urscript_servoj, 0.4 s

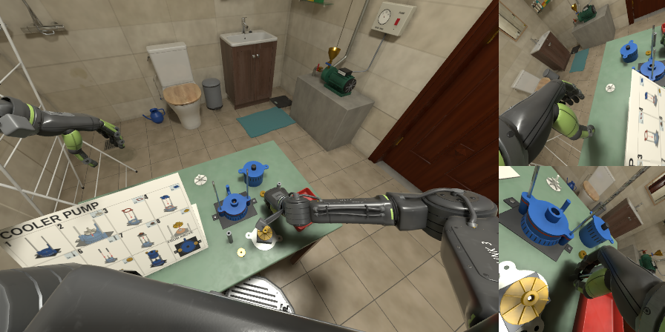R joints 69 27 -110 111 20 -61 72, 409 -14 48, 8 -9 -99, 82 58 2, 8, tips 15 33 124, 25 57 125, 6 56 125, -10 43 56, -22 42 51. L joints 106 108 -85 120 97 -73 -2, 334 448 338, -1 -1 -100, -97 25 0, 60, tips 15 -9 125, 21 -85 126, 4 -84 125, -12 -85 122, -27 -87 109. Torso joints 457. Base. Head 11 50. Camera 97 17 661, 63 12 -77, 19 -98 0
servoj([1.2071, 0.4702, -1.9147, 1.9442, 0.3431, -1.0604, 1.2629]) # right
rq_move(233) # right
set_thumb([0.015, 0.033, 0.124]) # right
set_index([0.025, 0.057, 0.125]) # right
set_middle([0.006, 0.056, 0.125]) # right
set_ring([-0.010, 0.043, 0.056]) # right
set_little([-0.022, 0.042, 0.051]) # right
servoj([1.8517, 1.8878, -1.4915, 2.0904, 1.6949, -1.2727, -0.0306]) # left
rq_move(96) # left
set_thumb([0.015, -0.009, 0.125]) # left
set_index([0.021, -0.085, 0.126]) # left
set_middle([0.004, -0.084, 0.125]) # left
set_ring([-0.012, -0.085, 0.122]) # left
set_little([-0.027, -0.087, 0.109]) # left
set_torso([0.457])
set_base([0.000, 0.000, 0.0000])
set_head([0.1956, 0.8731])

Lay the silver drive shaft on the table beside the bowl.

servoj([1.1782, 0.4630, -1.9196, 1.9127, 0.3121, -1.0430, 1.2684]) # right
rq_move(255) # right
set_thumb([0.017, 0.049, 0.118]) # right
set_index([0.022, 0.048, 0.122]) # right
set_middle([0.006, 0.049, 0.122]) # right
set_ring([-0.010, 0.043, 0.055]) # right
servoj([1.8515, 1.8867, -1.4920, 2.0908, 1.6941, -1.2718, -0.0296]) # left
rq_move(95) # left
set_thumb([0.015, -0.010, 0.125]) # left
set_middle([0.004, -0.085, 0.125]) # left
set_base([0.000, 0.000, -0.0001])
set_head([0.1938, 0.8727])
